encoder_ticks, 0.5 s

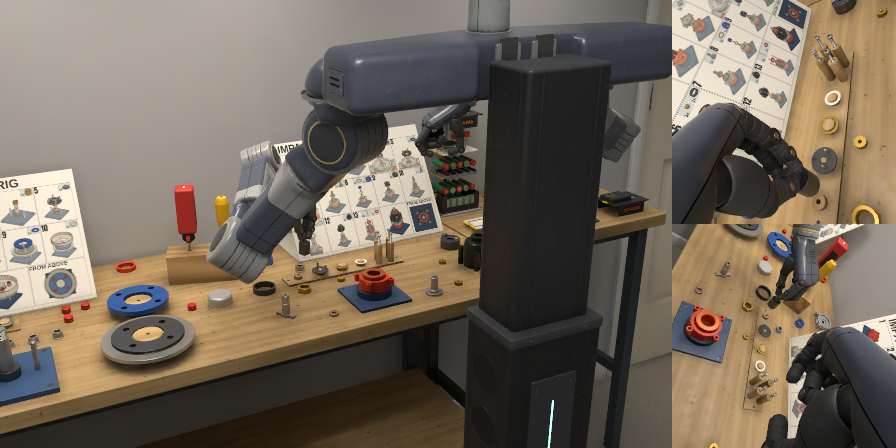R joints 53 70 -64 87 93 -88 -44, 495 -203 275, 0 -1 -100, 28 96 -1, 19, tips 17 23 106, 17 70 108, 6 44 75, -10 40 66, -21 39 59. L joints 35 45 -59 77 58 -67 -33, 564 108 122, 3 -3 -100, -59 80 -4, 0, tips 15 -42 124, 25 -55 126, 6 -49 124, -10 -41 58, -21 -41 53. Torso joints 670. Base. Camera -915 649 743, 86 -36 -36, -40 -92 -2
2652,2842,1322,3040,3109,1052,1544,19,17,23,106,17,70,108,6,44,75,-10,40,66,-21,39,59,2448,2558,1379,2927,2711,1283,1678,0,15,-42,124,25,-55,126,6,-49,124,-10,-41,58,-21,-41,53,670,0,0,2048

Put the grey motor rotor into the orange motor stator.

2652,2842,1322,3039,3109,1052,1544,19,17,23,106,17,71,108,6,43,75,-10,40,67,-21,39,59,2471,2437,1293,3151,2551,1241,1857,0,16,-48,121,23,-50,124,6,-48,123,-11,-42,57,-21,-42,51,670,0,0,2048
